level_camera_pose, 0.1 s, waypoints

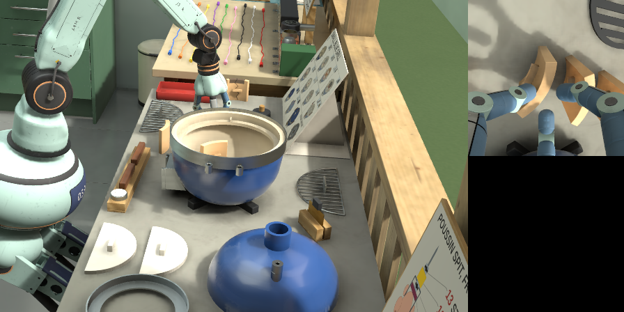R -9 812 1791, 15 99 0, 92 -14 -37, 25, tips 0 -20 146, 18 11 146, -17 11 146. Base. Camera 901, 3 46 89, 100 -6 0
R498703698515599500592486463025t500500500i500500500m500500500 B500500500

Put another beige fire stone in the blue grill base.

R498709698515599500592486463026 B501500500
